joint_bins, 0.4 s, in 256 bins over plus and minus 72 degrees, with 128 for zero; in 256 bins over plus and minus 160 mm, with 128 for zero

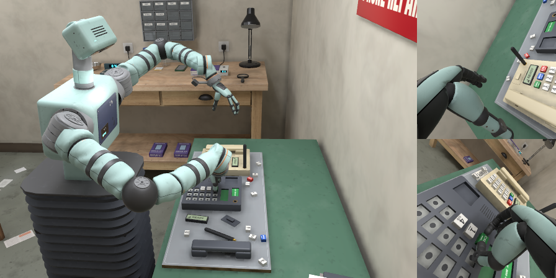R joints 63 45 -59 92 114 -71 -20, 476 -63 45, -3 0 -100, 1 100 0, 8, tips 15 24 91, 15 52 92, 6 38 53. L joints 93 89 -81 118 101 -58 46, 492 253 216, 0 0 -100, -91 42 0, 81, tips 13 10 103, 18 -89 104, 3 -90 105. Torso joints 258. Base. Camera 578 -1141 756, -10 90 -43, 99 10 -3

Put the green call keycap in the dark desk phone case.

128 128 128 128 128 128 128 31 128 122 130 127 135 131 128 128 128 128 128 128 128 128 128 128 255 128 128 128 128 128 128 128 128 128 128 128 128 128
